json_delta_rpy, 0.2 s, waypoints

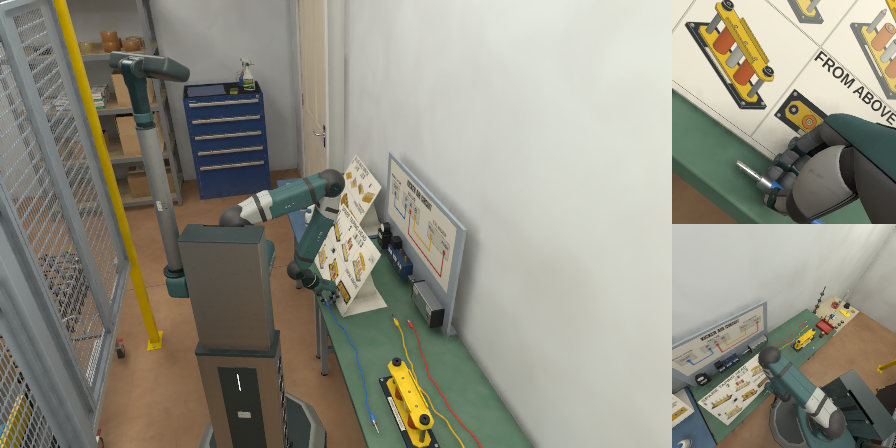R 204 -282 19, 8 0 -100, 30 -95 3, 7, tips 15 36 124, 24 57 125, 6 59 125. Base. Camera -1208 -393 1234, 86 5 -52, 5 -100 0

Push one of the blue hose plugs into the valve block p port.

{"arm": {"position": {"x": 0.4, "y": -1.3, "z": 3.9}, "rotation": {"roll": 0.7, "pitch": 0.2, "yaw": -0.2}, "grip": 0.00, "thumb": {"thumb_x": 2.6, "thumb_y": 21.1, "thumb_z": -8.2}, "index": {"index_x": -2.6, "index_y": -11.4, "index_z": -4.5}, "middle": {"middle_x": -0.8, "middle_y": -9.9, "middle_z": -4.5}}, "base": {"forward": 0.1, "left": 0.0, "turn_left": 0.0}}
